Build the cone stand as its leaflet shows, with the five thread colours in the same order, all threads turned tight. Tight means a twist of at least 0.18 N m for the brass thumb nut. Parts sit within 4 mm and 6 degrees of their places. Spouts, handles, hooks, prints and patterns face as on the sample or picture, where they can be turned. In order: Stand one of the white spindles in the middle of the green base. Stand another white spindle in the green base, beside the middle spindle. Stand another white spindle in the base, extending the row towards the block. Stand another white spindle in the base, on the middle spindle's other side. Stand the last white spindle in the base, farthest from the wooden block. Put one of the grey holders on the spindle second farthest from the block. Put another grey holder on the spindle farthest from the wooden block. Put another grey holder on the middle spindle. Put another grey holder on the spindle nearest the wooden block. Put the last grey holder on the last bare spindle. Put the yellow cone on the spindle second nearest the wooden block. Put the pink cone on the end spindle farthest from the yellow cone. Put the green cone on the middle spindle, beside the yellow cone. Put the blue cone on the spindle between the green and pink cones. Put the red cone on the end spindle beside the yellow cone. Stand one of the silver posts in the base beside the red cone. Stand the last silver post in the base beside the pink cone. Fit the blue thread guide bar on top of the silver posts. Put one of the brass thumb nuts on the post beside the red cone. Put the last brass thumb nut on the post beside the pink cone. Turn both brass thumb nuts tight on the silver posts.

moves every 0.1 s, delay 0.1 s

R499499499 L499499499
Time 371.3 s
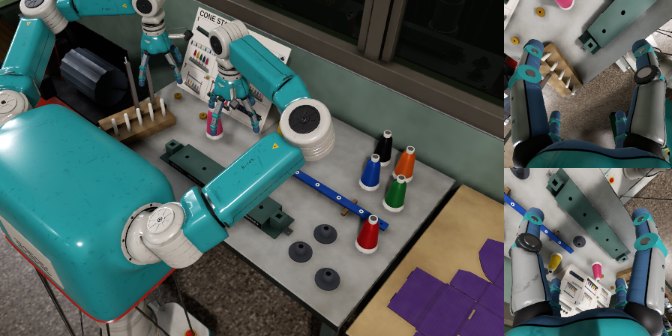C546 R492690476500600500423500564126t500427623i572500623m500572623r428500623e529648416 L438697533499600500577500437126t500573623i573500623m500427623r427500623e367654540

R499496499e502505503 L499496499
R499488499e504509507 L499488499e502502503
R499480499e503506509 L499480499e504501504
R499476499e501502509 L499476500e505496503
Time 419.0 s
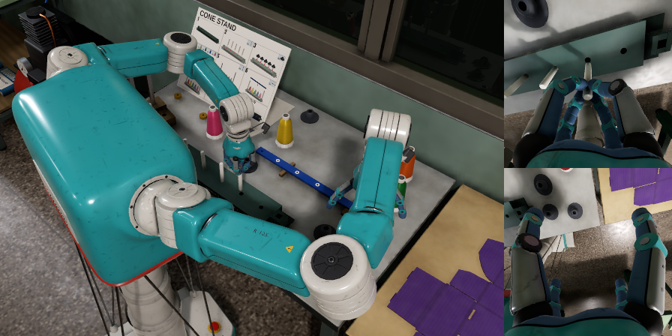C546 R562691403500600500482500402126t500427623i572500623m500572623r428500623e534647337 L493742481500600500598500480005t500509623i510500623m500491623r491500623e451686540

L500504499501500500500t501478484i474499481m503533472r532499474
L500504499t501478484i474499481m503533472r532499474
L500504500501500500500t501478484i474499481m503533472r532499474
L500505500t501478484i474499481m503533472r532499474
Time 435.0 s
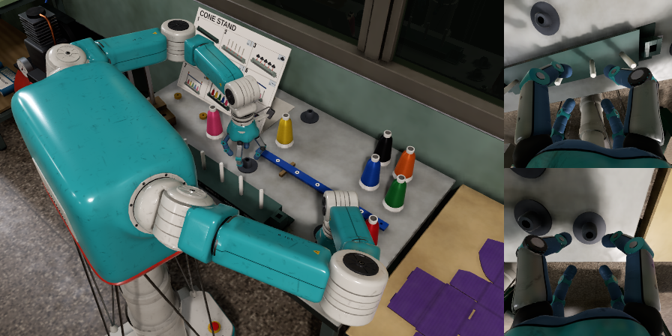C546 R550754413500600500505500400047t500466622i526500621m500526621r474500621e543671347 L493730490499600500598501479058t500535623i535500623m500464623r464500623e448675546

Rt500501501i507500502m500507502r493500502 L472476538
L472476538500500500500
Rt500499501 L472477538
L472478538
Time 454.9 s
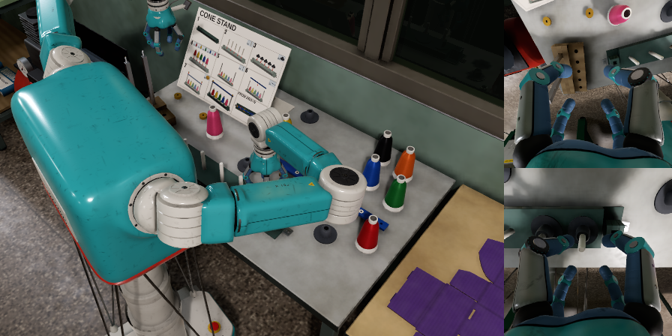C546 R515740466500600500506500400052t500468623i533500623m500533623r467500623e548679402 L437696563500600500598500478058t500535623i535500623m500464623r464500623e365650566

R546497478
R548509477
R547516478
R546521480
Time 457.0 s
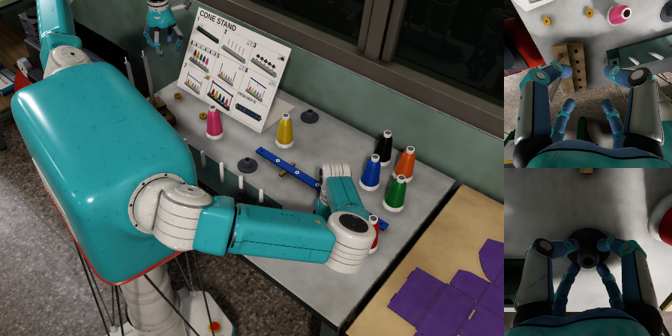C546 R554771449500600500506500400036t500476623i523500623m500525623r477500623e548691383 L437696563500600500598500478058t500535623i535500623m500464623r464500623e365650566

R500499499t500504500i495500500m500496500r505500500
Rt500504501i495500500m500496501r505500500
Rt500504501i495500500m500496501r505500500
Rt500504500i499500500m500495500r501500500
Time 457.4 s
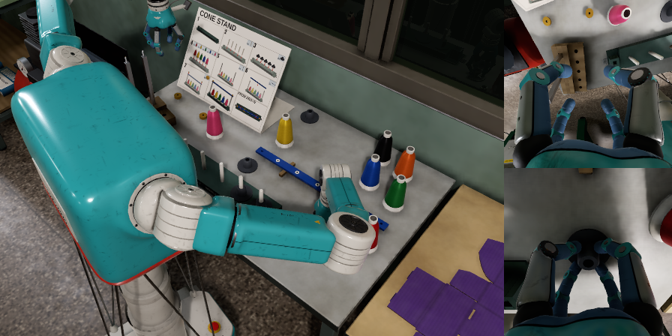C546 R554771449500600500506500400027t500481624i519500624m500521624r481500624e548691382 L437696563500600500598500478058t500535623i535500623m500464623r464500623e365650566

Rt500501499i497500499m500498499r503500499
Rt500512494i480500490m500482491r520500490
R500500500t500523486i466500477m500467478r534500477
Rt500530479i459500465m500460467r541500465
R499497500
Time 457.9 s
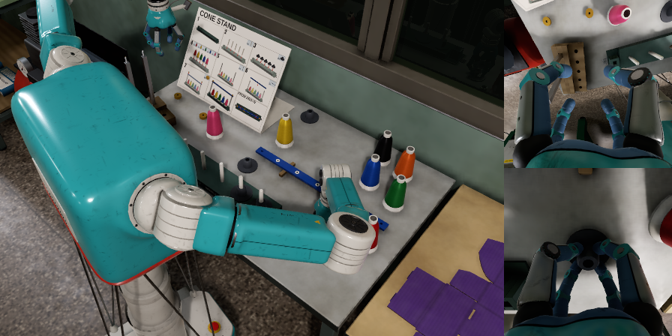C546 R554771449500600500506500400022t500483622i517500623m500518623r482500623e548691383 L437696563500600500598500478058t500535623i535500623m500464623r464500623e365650566

R498491500t500528480i461500466
R497483502i462500467m500462469
R490474507
R483468513
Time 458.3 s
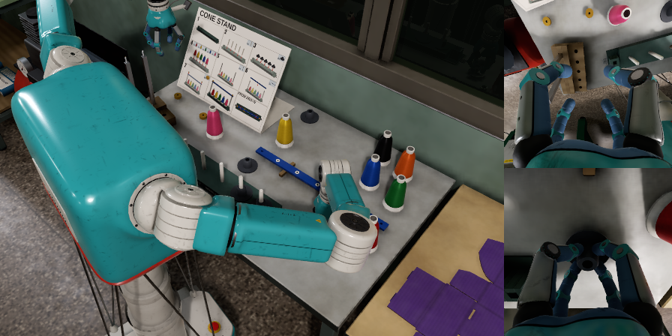C546 R552764451500600500506500400022t500483622i516500622m500518622r482500623e549688383 L437696563500600500598500478058t500535623i535500623m500464623r464500623e365650566

R476464519e503484514
R471462523e502484521
R468464526e501485525
R465468527
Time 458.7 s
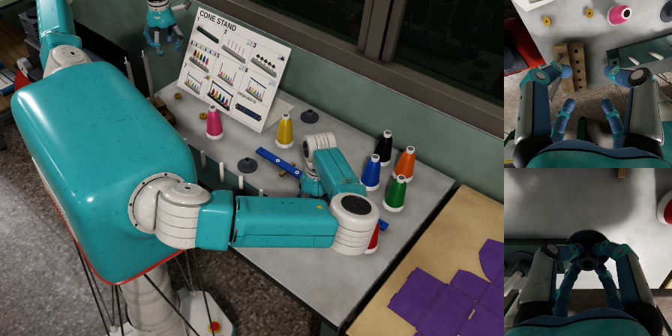C546 R540749461500600500506500400022t500483622i516500622m500518622r482500623e550681391 L437696563500600500598500478058t500535623i535500623m500464623r464500623e365650566

R461474527
R458479528
R456486527
R454490526
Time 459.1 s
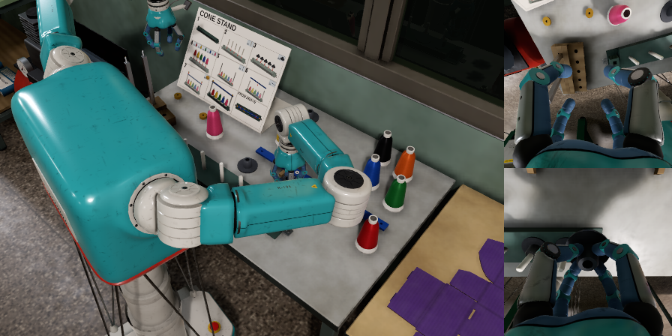C546 R522740473500600500506500400022t500483622i516500622m500518622r482500623e547679405 L437696563500600500598500478058t500535623i535500623m500464623r464500623e365650566

R452494525
R452496525
R452498525
R452499524
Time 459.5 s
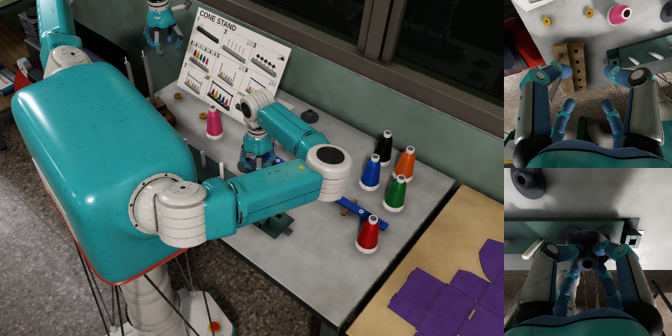C546 R501739484500600500506500400022t500483622i516500622m500518622r482500623e539680423 L437696563500600500598500478058t500535623i535500623m500464623r464500623e365650566

R453501523t500527481i462500468m499462469r541500465
R455503521m499462469
R465505516m499462469
R477506510m499462468r541500464
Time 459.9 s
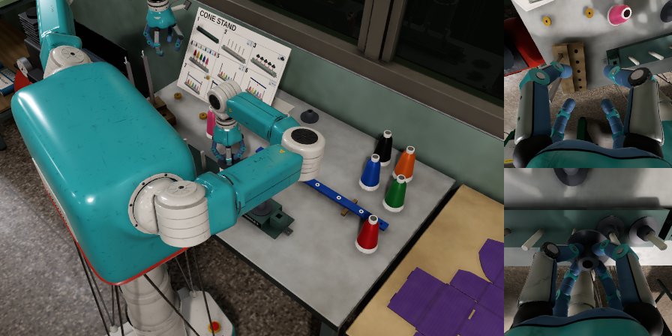C546 R483741493500600500506500400022t500483622i516500622m500518622r482500623e527682436 L437696563500600500598500478058t500535623i535500623m500464623r464500623e365650566

R489504505m498462468
Rm498462468
Rm498462469
Rm498462469
R499499499m498462469
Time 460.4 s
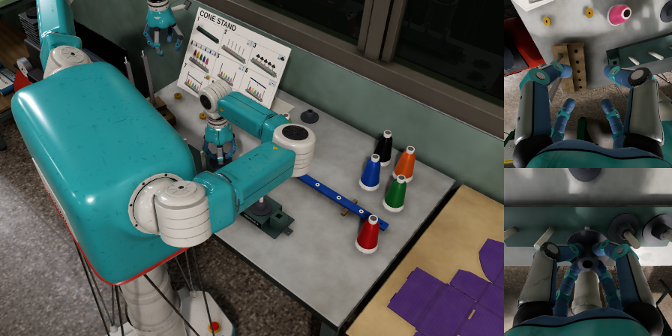C546 R480742494500600500505500400022t500483622i516500622m500518622r482500623e525683438 L437696563500600500598500478058t500535623i535500623m500464623r464500623e365650566

R500501500m498462469
R500502500500500501500m498462469
R500503500m498462469
R500503500500500501500m498462469
R500503500m498462469
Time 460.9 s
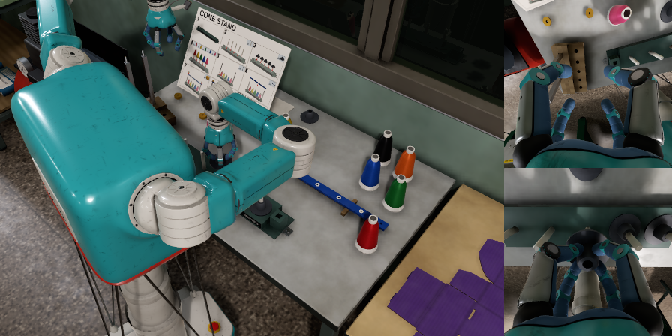C546 R480744494499600500505500400022t500483622i516500622m500518622r482500623e525684438 L437696563500600500598500478058t500535623i535500623m500464623r464500623e365650566

R500503500t499527481m498462469
R500503500t499527481m498462469
R499503500t499527481m498462469
R499503499t499527481m498462468
